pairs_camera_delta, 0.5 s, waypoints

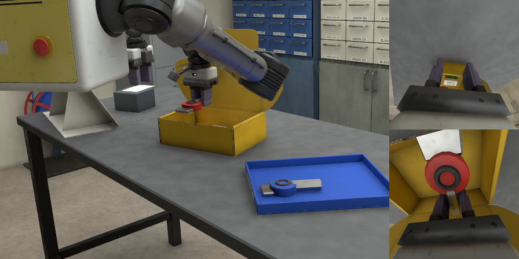R 22 -87 1575, 7 96 28, -78 -12 61, 25. L -173 -159 1651, 7 96 28, 58 -27 77, 42. Base. Camera 484, -7 -96 -28

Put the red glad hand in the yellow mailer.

R: position x=-9 y=+79 z=+51 rotation rx=-0.1 ry=-2.6 rz=-0.5 grip=-24 | L: position x=+1 y=+0 z=+0 rotation rx=+0.0 ry=+0.0 rz=-0.1 | base forward=+0 left=+0 turn_left=+0.0
